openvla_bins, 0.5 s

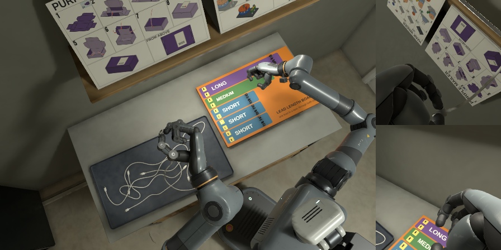R 292 -184 1304, -33 57 76, -65 -71 25, 13, tips 17 26 108, 26 67 109, 6 44 75, -13 40 67. L -64 15 717, -91 -40 7, -40 88 -24, 0, tips 17 -34 109, 25 -54 108, 6 -45 63, -14 -43 56. Base. Camera 1508, -5 -29 -96

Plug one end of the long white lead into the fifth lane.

128 128 128 128 128 128 35 128 128 128 128 128 128 128 128 128 128 128 128 72 151 212 116 153 113 0 128 130 128 129 125 130 128 128 128 128 128 128 128 128 128
